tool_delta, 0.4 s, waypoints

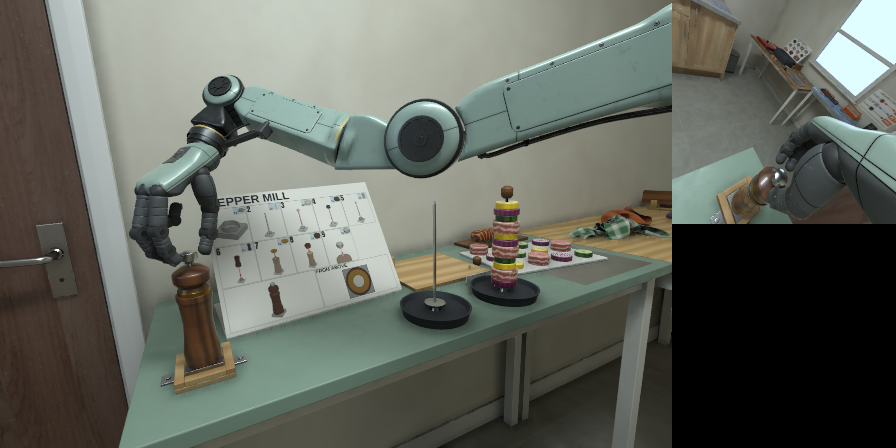R -236 117 484, 0 100 -1, -60 0 -80, 36, tips 19 29 149, 31 84 150, 8 83 150, -13 48 80. Base. Camera 325, -1 19 98, 100 6 0

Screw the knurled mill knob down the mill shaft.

R500500504500500500499t500501500i500500500m500500500r500500500
